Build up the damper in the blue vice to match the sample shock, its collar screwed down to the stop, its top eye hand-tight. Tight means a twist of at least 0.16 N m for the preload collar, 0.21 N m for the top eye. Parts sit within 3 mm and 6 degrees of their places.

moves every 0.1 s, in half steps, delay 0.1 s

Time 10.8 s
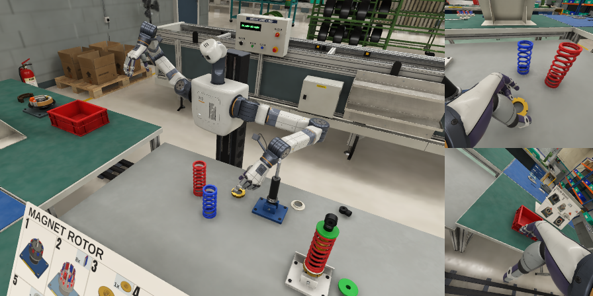C533 R396615606500600500440499420096t515488623i521606624m504606625r487607622l472604602e401617691 L527684462444580521534500594045t515495625i515412626m506457575r490460567l479461560e622654532

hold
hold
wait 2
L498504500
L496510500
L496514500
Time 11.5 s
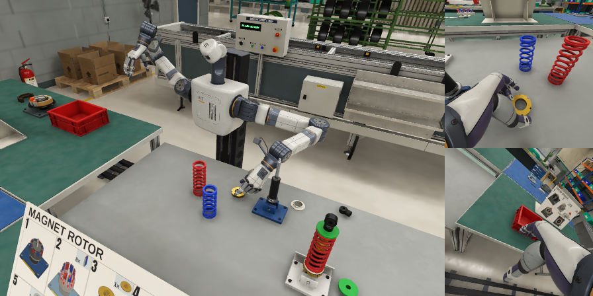C533 R396615606500600500440500420096t515488623i521606624m504606625r487607622l472604602e402617691 L528687462444580521534500594045t515495625i515412626m506457575r490460567l479461560e622654533

L496512500
L498512500e500506500
L498512500
L498512500
L498512500
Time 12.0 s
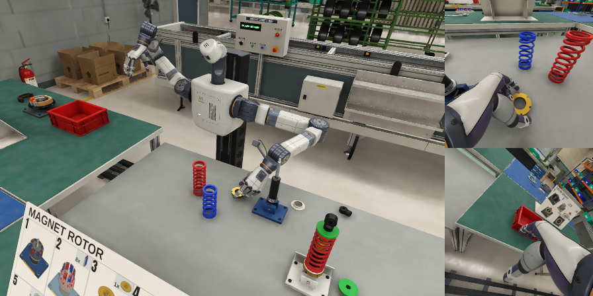C533 R396616606500600500440500420096t515488623i521606624m504606625r487607622l472604602e402617691 L527690462444580521534500594045t515495625i515412626m506457575r490460567l479461560e622654532

L500512500
L500512500
L500512500
L500500500r500500499
Lt499493500i500505500m500500498r500500498l500500499
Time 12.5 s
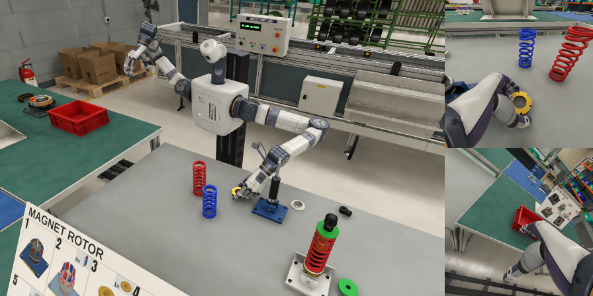C533 R396615606500600500440499420096t515488623i521606624m504606625r487607622l472604602e402617691 L527692462444580520534500594046t516495625i516412626m506457575r490460567l479461560e622654532

Lt499488500i500512500m500500497r500500497l500500497
Lt500485499i500514499m500500497r500500497
Lm500500497r500500497l501500497
Lt500485498i501514498m500500497r500500497
Lt500488499i501512499m500500497r500500497l501500498
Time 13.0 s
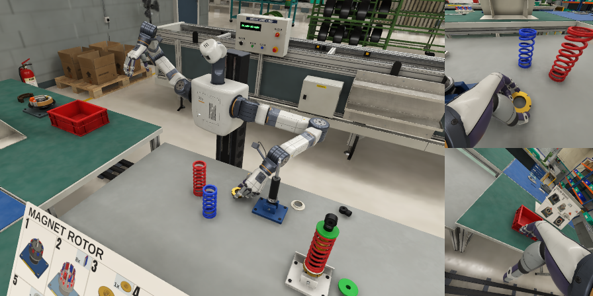C533 R396615606500600500440500420096t515488623i521606624m504606625r487607622l472604602e402617691 L527692462444580521534500594033t516486624i515420626m506457570r490460562l479461556e622654532

L502500500m500500497r500500497l500500498
L506498501498498500500t500486498i501514498m500500497r500500497l500500498
Lm500500497l500500498
L502500500m500500497r499499498l500499498
hold
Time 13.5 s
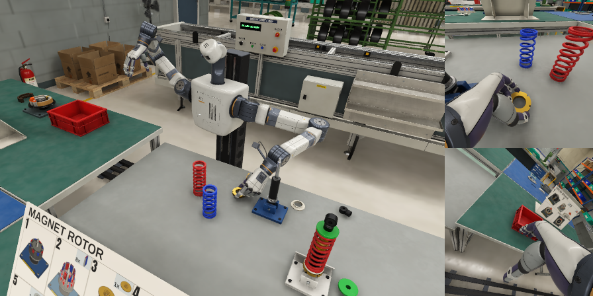C533 R396615606500600500440500420096t515488623i521606624m504606625r487607622l472604602e402617691 L527692462444580520533500594033t515486624i515420625m506457566r491460558l479460553e622654533

Lm500499498
Lr500499499l500499499
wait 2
L510476501m500499499r500498499
L522448502
L542416504500494502500
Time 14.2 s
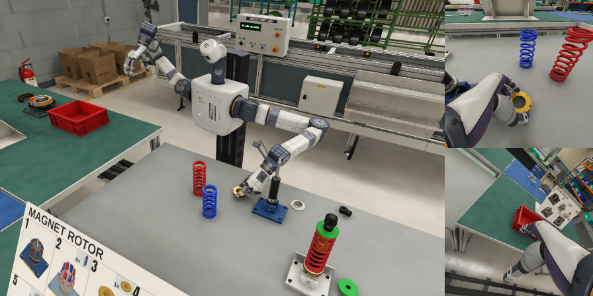C533 R396616606500600500440500420096t515488623i521606624m504606625r487607622l472604602e402617691 L528689462444580520533500594033t515486624i515420625m506455563r490458556l478459551e622654533

L556402507500484500500e512516541
L566396508500470500500e512516545
L568396506500458500500e510510541
L568398502500448500500e506502527
L566396498500442500500
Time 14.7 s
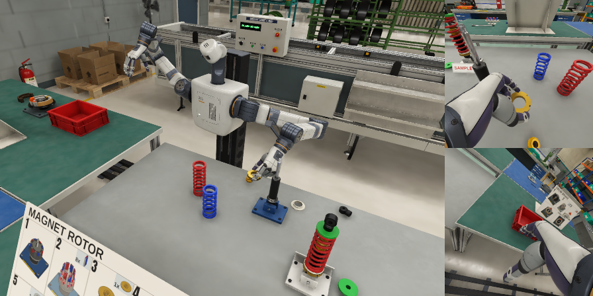C533 R396616606500600500440500420096t515488623i521606624m504606625r487607622l472604602e402617691 L541668462441580509516500599034t515486624i515420625m506455562r490457556l478459551e625657542

L565396494500436500500
L559394489500434500500
L554394481500432500500e489472445
L547394470500434500500
L534396455500438500500
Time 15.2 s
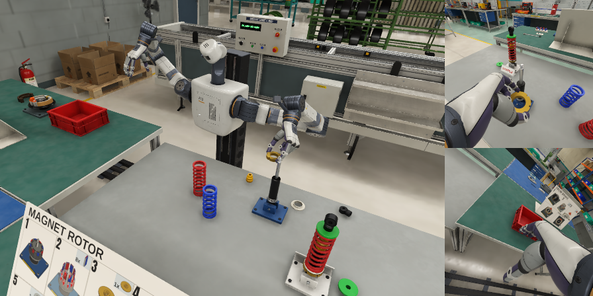C533 R396616606499600500440499420096t515488623i521606624m504606625r487607622l472604602e402617691 L558640459446580475458500591034t515486624i515420625m506455562r490457556l478459551e625653540

L519402437500442500500t502486498
L491430419500452500500
L470468411500462500500
L468522433500476498500
L481568466
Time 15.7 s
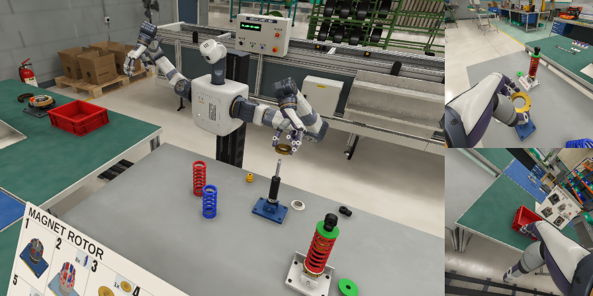C533 R396616606500600500440500420096t515488623i521606624m504606625r487607622l472604602e402617691 L559624441460580456426500567034t515486624i515420625m506455562r490457556l478459551e612644513

L495592492
L500596500
L500586500
L498568500
L500538502
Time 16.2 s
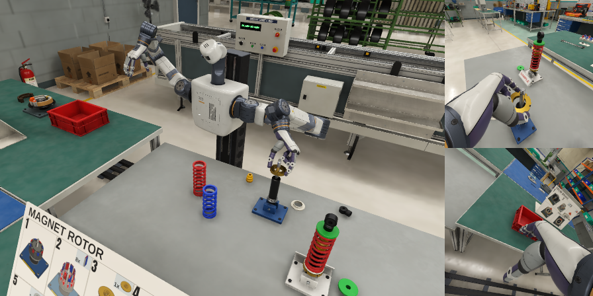C533 R396615606500600500440500420096t515488623i521606624m504606625r487607622l472604602e402617691 L557645439462580454424501565034t516486624i515420625m506455562r490457556l478459551e617644520

hold
L500500500
hold
hold
hold
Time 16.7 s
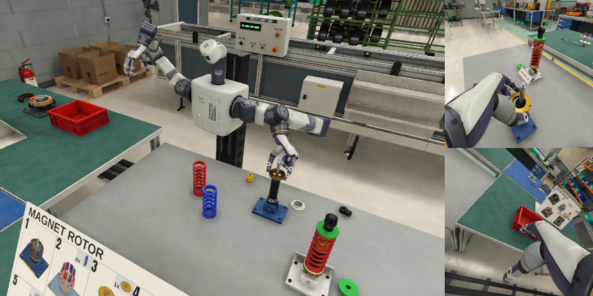C533 R396616606500600500440500420096t515488623i521606624m504606625r487607622l472604602e402617691 L557648439461580454424500565034t516486624i515420625m506455562r490457556l478459551e618644522

L499502492504500498500
L495506486508500497500
L495514486
L497520494
L500528500
L502538502e509504513
